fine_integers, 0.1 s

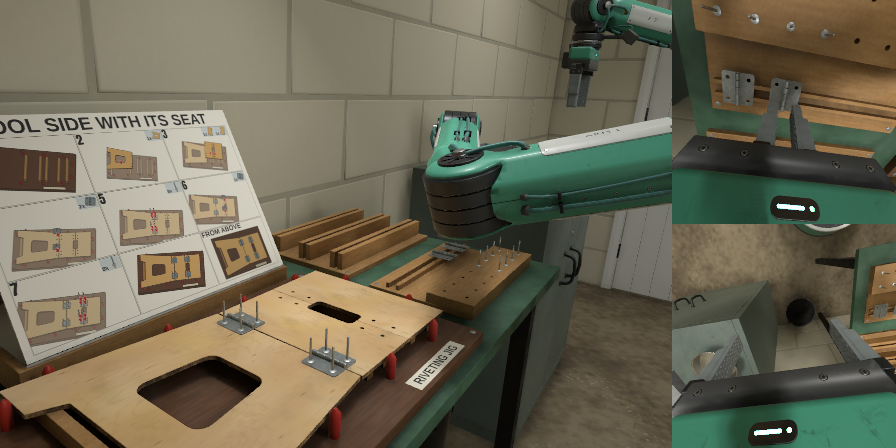R 458 -345 319, 0 0 -100, 0 100 0, 110. L 596 47 54, 2 1 -100, 1 100 1, 16. Base. Camera 218 972 338, 56 -78 -27, -81 -59 4
45819,-34473,31947,4,-31394,-20,11000,59624,4728,5430,87,31252,216,1614,0,0,0

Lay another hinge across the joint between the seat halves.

45821,-34497,31939,4,-31395,-2,11000,59661,4717,4443,87,31328,144,1614,3,3,2
